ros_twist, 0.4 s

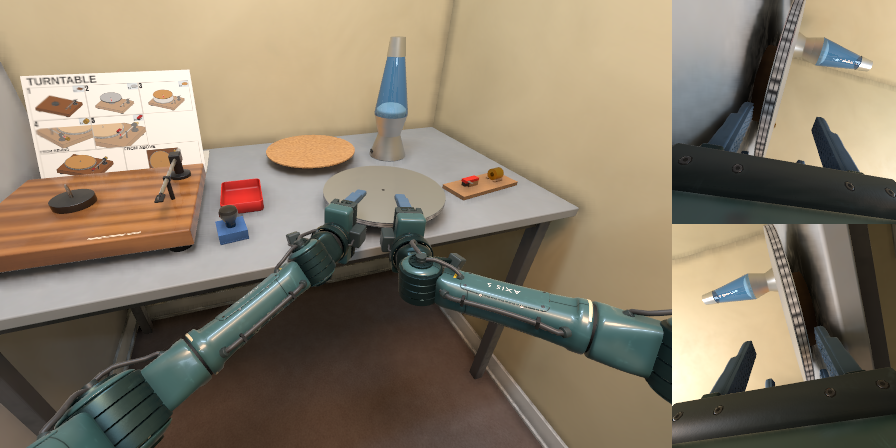R 677 -141 57, 99 -4 -10, -10 2 -100, 70. L 701 -62 55, 89 -44 -9, 9 -2 100, 70. Base. Head -1 34. Camera 118 -2 412, 83 -2 -55, -2 -100 0

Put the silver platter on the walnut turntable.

right_twist: {linear: {x: 0.065, y: -0.017, z: -0.007}, angular: {x: 0.00, y: 0.00, z: 0.00}}
right_gripper: {position: 0.070}
left_twist: {linear: {x: 0.067, y: -0.017, z: -0.007}, angular: {x: 0.00, y: 0.00, z: 0.00}}
left_gripper: {position: 0.070}
cmd_vel: {linear: {x: 0.000, y: 0.000}, angular: {z: 0.000}}
head: {pan: 0.00, tilt: 0.00}
